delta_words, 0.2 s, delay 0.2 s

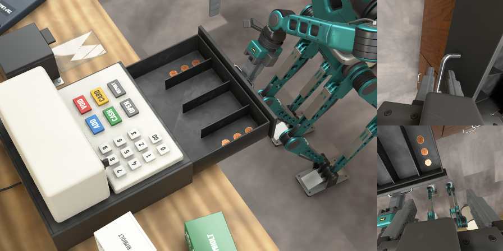R 49 1289 1269, 0 100 0, -43 0 90, 94. L 175 1469 1134, -40 88 -24, -75 -47 -46, 24. Camera 1511, 0 84 55, 100 0 0

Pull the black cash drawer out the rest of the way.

R right 0 L right 24 up 68 near 9
